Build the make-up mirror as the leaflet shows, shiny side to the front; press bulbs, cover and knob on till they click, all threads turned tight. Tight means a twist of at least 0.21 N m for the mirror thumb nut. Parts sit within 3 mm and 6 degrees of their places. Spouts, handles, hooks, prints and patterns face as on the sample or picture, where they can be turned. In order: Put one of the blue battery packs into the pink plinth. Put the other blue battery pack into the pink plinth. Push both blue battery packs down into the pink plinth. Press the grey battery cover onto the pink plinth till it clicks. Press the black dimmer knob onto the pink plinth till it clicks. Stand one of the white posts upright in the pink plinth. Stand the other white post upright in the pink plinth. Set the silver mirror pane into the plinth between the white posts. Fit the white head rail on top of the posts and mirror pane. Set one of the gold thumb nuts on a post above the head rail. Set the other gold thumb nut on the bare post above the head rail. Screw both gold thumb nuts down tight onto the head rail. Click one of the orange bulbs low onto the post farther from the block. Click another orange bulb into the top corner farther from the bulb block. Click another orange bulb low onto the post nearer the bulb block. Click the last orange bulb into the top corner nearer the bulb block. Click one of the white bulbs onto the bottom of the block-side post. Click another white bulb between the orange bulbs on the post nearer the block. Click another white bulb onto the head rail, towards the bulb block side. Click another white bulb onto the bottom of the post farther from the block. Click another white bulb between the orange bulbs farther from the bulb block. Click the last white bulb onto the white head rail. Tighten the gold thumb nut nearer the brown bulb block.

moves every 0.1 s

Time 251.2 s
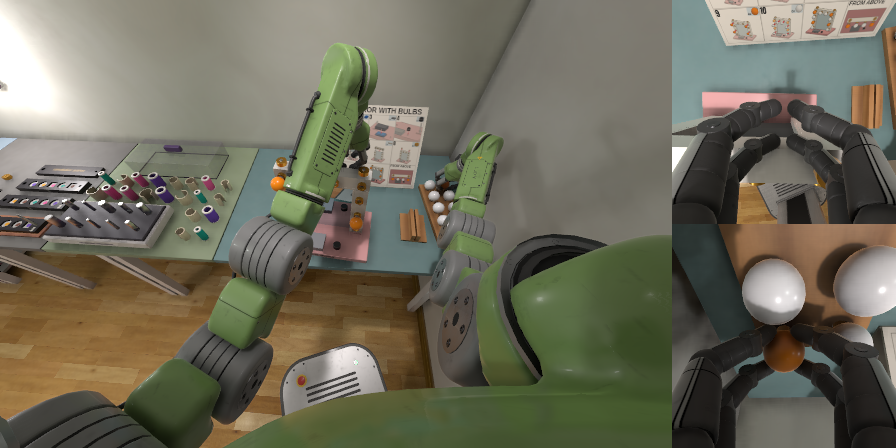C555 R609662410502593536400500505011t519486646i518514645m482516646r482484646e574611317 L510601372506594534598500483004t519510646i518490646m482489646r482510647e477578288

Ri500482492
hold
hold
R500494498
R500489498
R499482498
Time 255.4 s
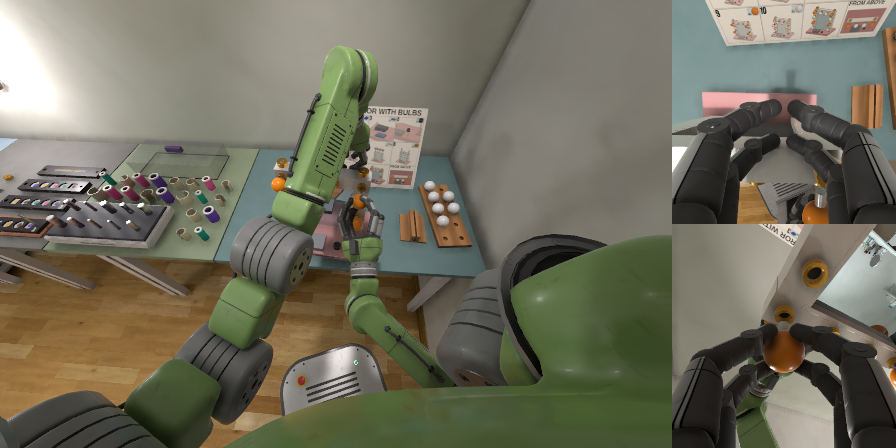C555 R516610341499469595414550515009t519488645i518513645m482515646r482485646e574637231 L510602373506594534598500483004t519510646i518490646m482489647r482510647e477578289

Ri502483493m502479491r502522490
Ri502483493m502479490r502522490 Lr500501500
Rt499511495i502483493m502479490r502522490 Lm500500499
Ri502483493m502479490r502522490
Ri502483493m502479490r502522490
R500499500502498499500i502483493m502479490r502522490
R501500503506496499500i502483493m502479490r502522490
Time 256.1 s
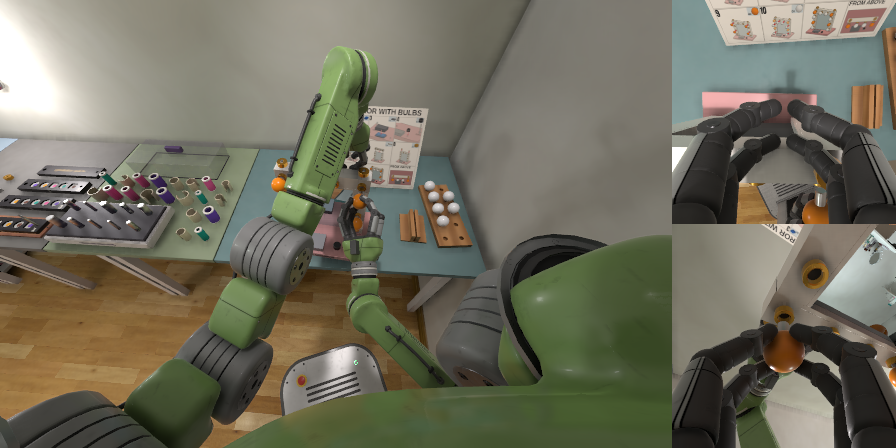C555 R516610342497467594415550515009t519488645i518513645m482515646r482485646e574637230 L510602373506594534598500483004t519510646i518490646m482489646r482510646e477578289

R501501506507495499500i502483493m502479490r502522490
R500501507505496499500i502483493m502479490r502522490 Lm500500501
R500500506i502483493m502479490r502522490
R500499505i502483492m502479490r502522489
R500499503i502483492m502479490r502522489 Lr500501501
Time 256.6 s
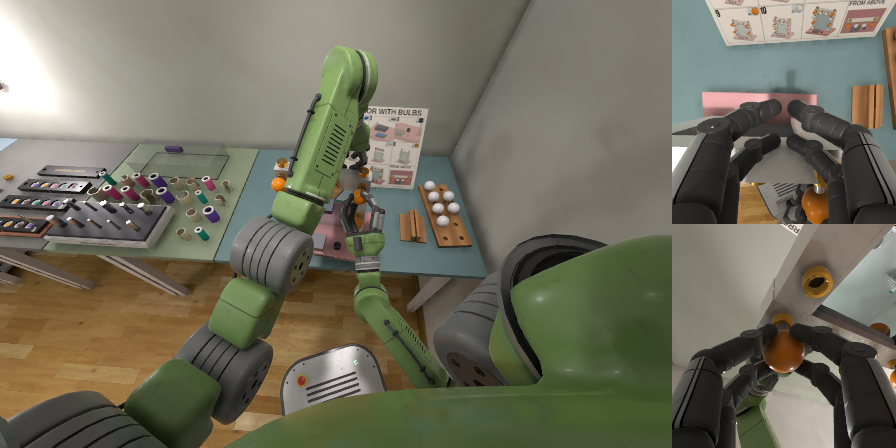C555 R517610346493461592414550514009t519488645i518513645m482515646r482485645e567638226 L510602373506594534598500483004t519510646i518490646m482490647r482511646e477578289

R500499500i502483493m502479490r502522490
Ri502483492m502479490r502522490 Lr500501501
Ri502483492m502479490r502522490
Ri502483492m502479490r502522490
R499499499t499518491i502474486m502469483r502531483 L500503496
R500499502t499521489i502470483m502466480r502535480 L499507495
R501499504i502470482m502465479r502535479 L499508495r500501500
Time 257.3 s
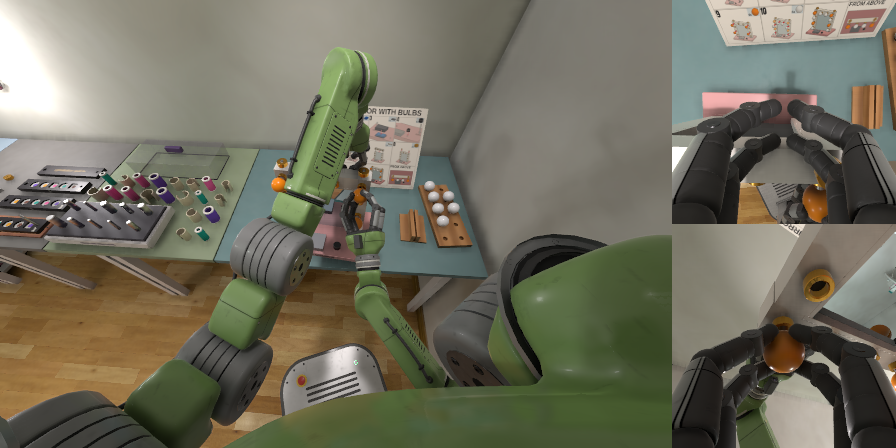C555 R517610347492461592414550514006t519489645i518511644m482514645r482485645e566639226 L510602373506594535598500483004t519510646i518490646m482490647r482511647e477579289

R501499506i502470483m502466480r502535479
R501499508t499520489i500470482r500534481 L500508495
R501500510t499519489m500467481
R502500511
Lm500498500
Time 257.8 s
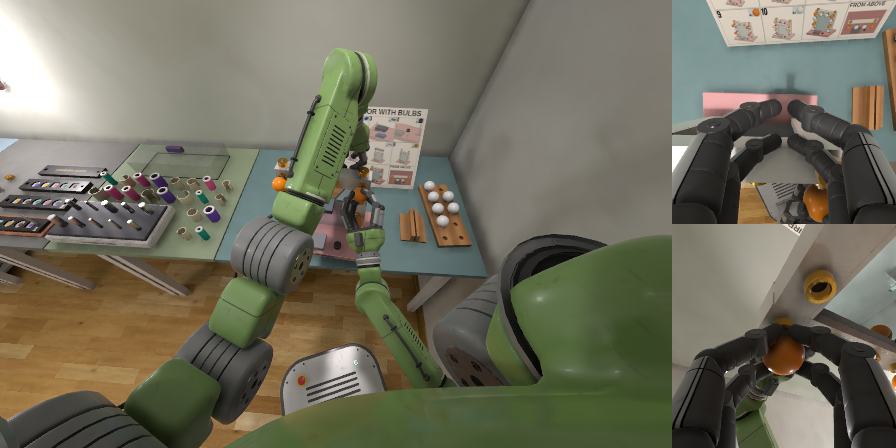C555 R517610349492461592415550514001t520493643i518510643m482514644r482485645e565640228 L510602374506593535599500483004t519510646i518490646m482491646r482512647e478579290

R502500509
Lr500499500
hold
R501500506t499514492i500474486m500470484r500531484 L500506495
R500499502t499502498i500489495m500485494r500516494 L501503496m500497501
R500499500t499488503i500508502m500504501r500498501 L501501497
R500499500500500500500t498483504i500515503m500511502r500491502
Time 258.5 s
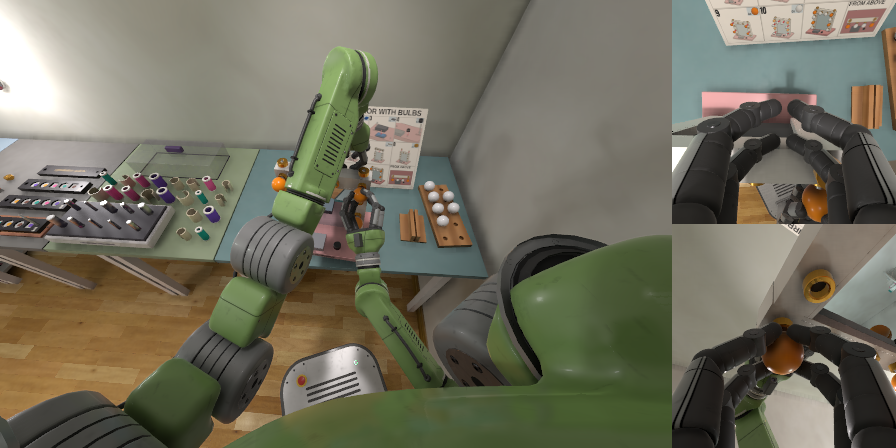C555 R517610348492461592415550514004t521490644i518511644m482514645r482483645e565639227 L510602373506594534599500483004t519510646i518490646m482489646r482510647e477578290

Rt499482503i500517503m500513502r500490501
R500499500t498488501i500515502m500512501r500490501 L499501496m500499501
R499500496t499497500i500505501m500505501r500496500
R499501492i500499500m500500501
R500503487t500502500i500497500m500498500r500502500 Lr500501500
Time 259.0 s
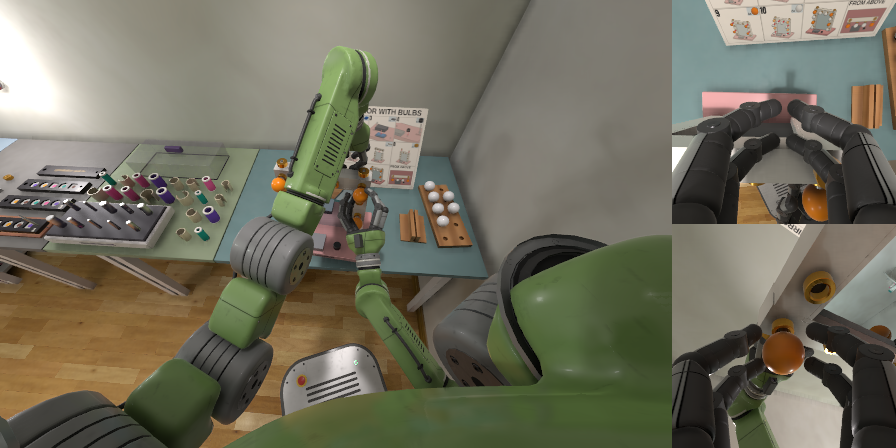C555 R517611347492461592415550514037t518474647i518527647m482527647r482473646e566639226 L510602373506594534598500483004t519510646i518490646m482489647r482510647e477578289

R501505482
R503509477498501502500
R506513473495502504500 Lm500499500
R515517479490505508500
R526519493485509513500
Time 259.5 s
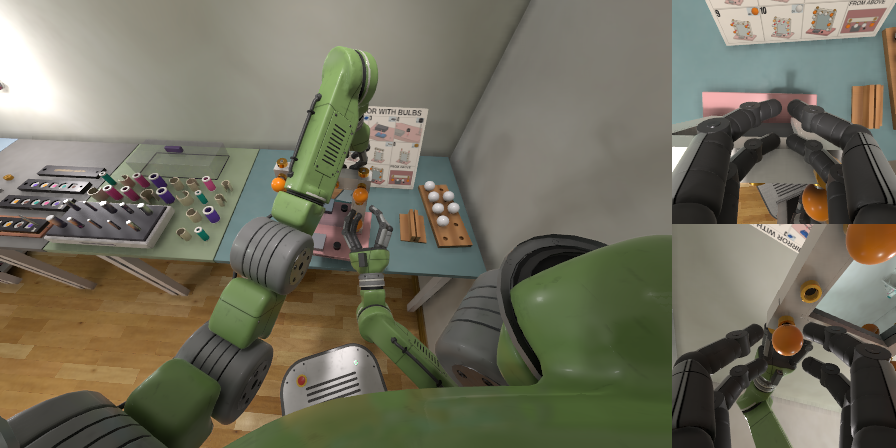C555 R520616337495466594413547512034t518475647i518525647m482525647r482475646e579633224 L510602373506594534598500483004t519510646i518490646m482489647r482510646e477578289

R532519508482512517500 Lm500499500
R534517518481515520500
R535515524482517521500 Lm500500501
R536513526484518521500 Lm500500501
R537511527485519521500
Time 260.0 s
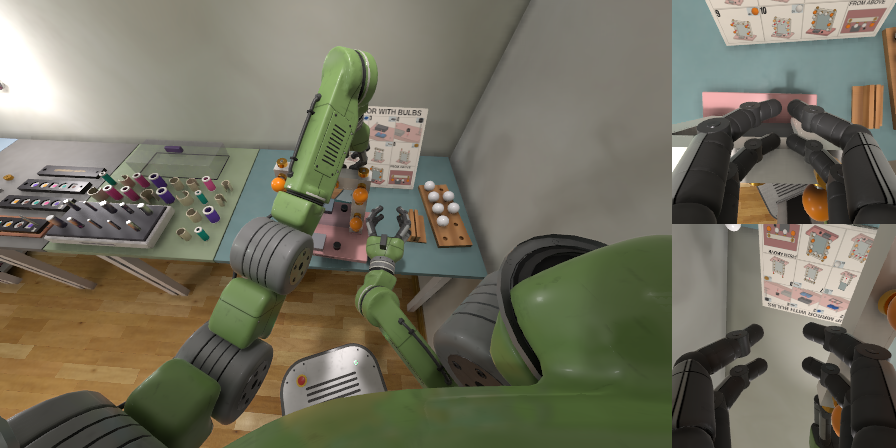C555 R539627345525501597405521524034t518475647i518525647m482525647r482475646e568637225 L510602373506594534598500483004t519510646i518490646m482489647r482510646e477578289

R538510528486520521500 Lm500500499r500501501
R538508528487521521500
R540508528488522521500
R542508528488522520500 Lm500499500
R545508527488522520500
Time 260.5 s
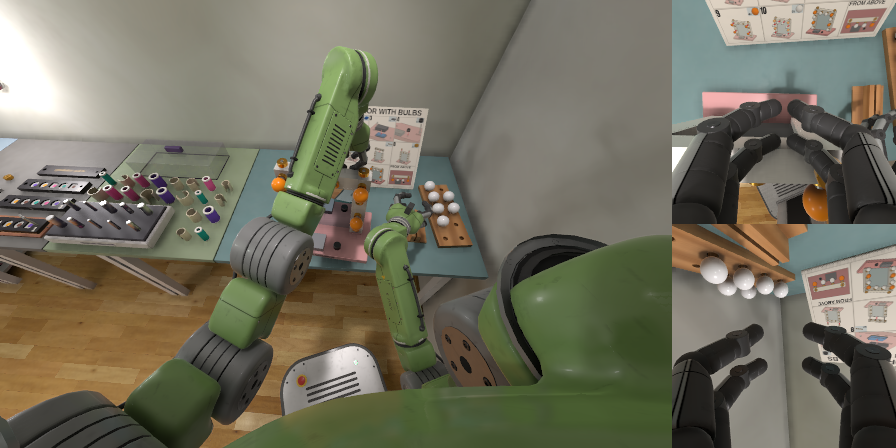C555 R563635361552540575420494559034t518475647i518525647m482525647r482475646e547643247 L510602373506594534598500483004t519510646i518490646m482490646r482511647e477578289

R548508527488522520500
R550508526487522520500 Lr500501500
R552510524486522519500
R554513523486521518500
R551517520486519517500
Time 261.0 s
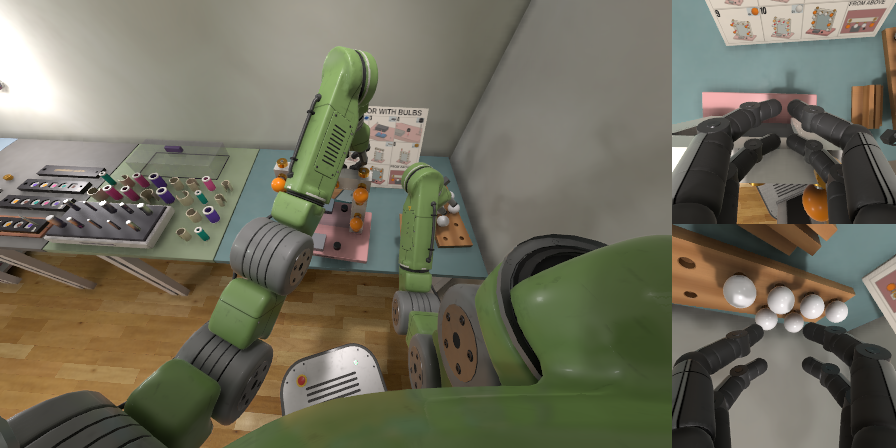C555 R590643374555574539452490587034t518475647i518525647m482525647r482475646e548636284 L510602372506594534598500483004t519510646i518490646m482489646r482511647e477578288

R543519515486515514500 Lm500500501
R531517509489511510500 Lr500501500
R519513505493507506500 Lm500500501
R510508502496504503500
R504503500
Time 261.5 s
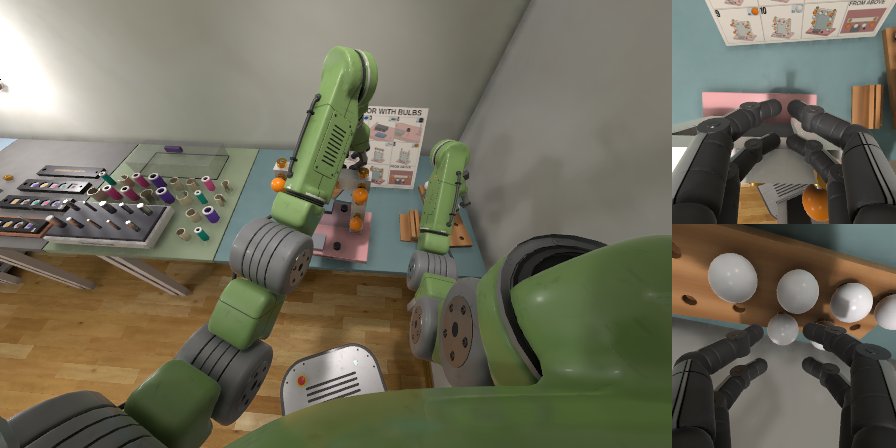C555 R604652379545588514471500596034t518475647i518525647m482525647r482475646e557627301 L510602372506594534598500483004t519510646i518490646m482489647r482510646e477578288

R501499499500500501500
R500499498
R500499498500500500500
Lm500500499
hold
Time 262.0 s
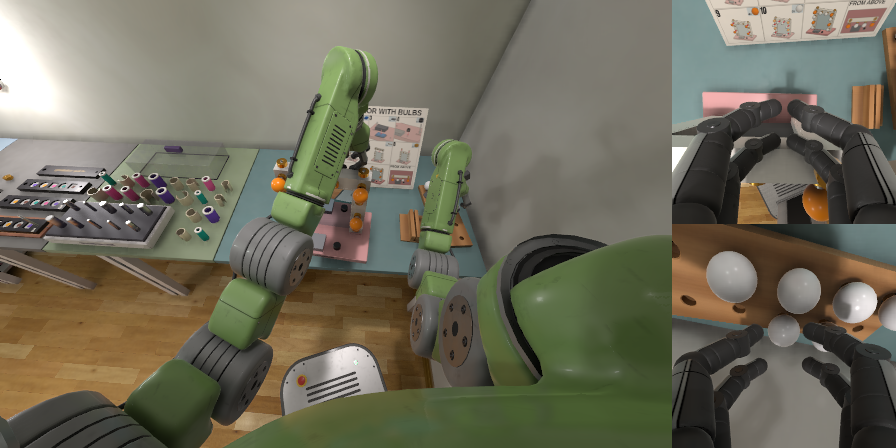C555 R605653379545588514471500596034t518475647i518525647m482525647r482475646e557627301 L510602372506594534598500483004t519510646i518490646m482490646r482511646e477578288

hold
hold
R499497499 Lr500501501
hold
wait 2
R503504499
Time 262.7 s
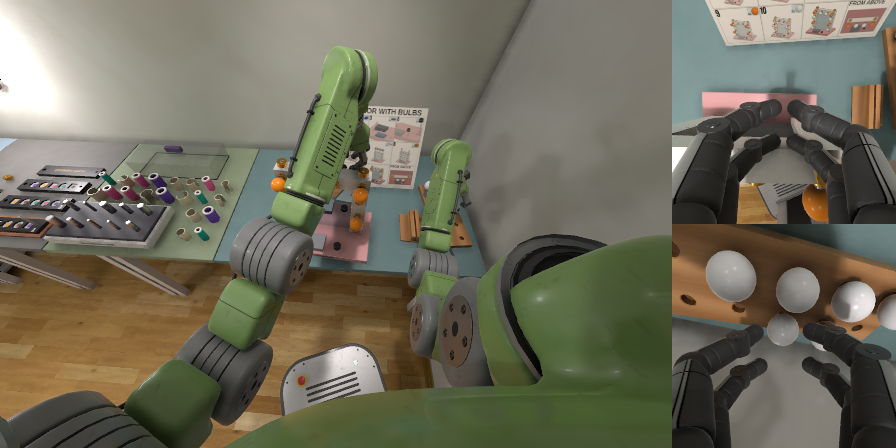C555 R605653380545588514471500596034t518475647i518525647m482525647r482475646e557626302 L510602372506594534598500483004t519510646i518490646m482489646r482511647e477578288

R506511500
R509516500
R510518501t500503500i500497500m500497500r500502500 Lm500500501
R508516501t500508500i500491500m500492500r500508500
R505512500t500512500i500488500m500488500r500511500
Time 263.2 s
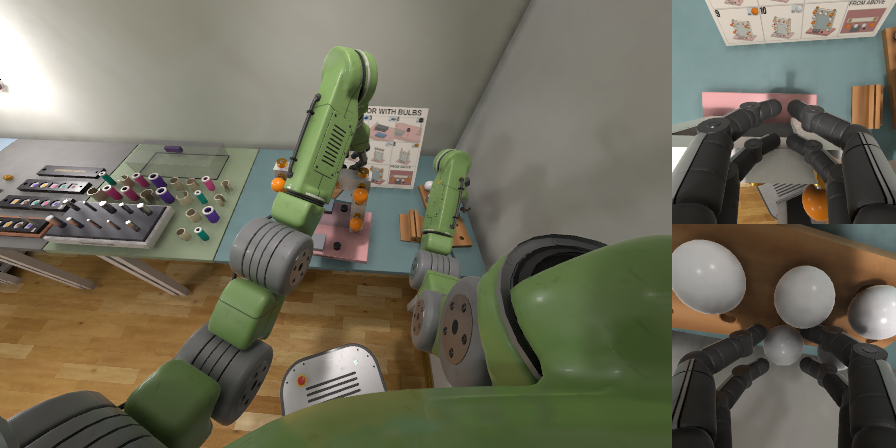C555 R609661381545588513471500596029t518477647i518523647m482523647r482477646e559628301 L510602372506594534598500483004t519510646i518490646m482489647r482510647e477578288

R503505499t500504499i500494498m500494498r500506498
Rt500501500i500498500m500499500r500501500
Rt500503499i500495498m500495498r500505498
Rt500510497i500486496m500486496r500514496
R499499499t500516494i500478491m500478491r500522491 Lm500500499
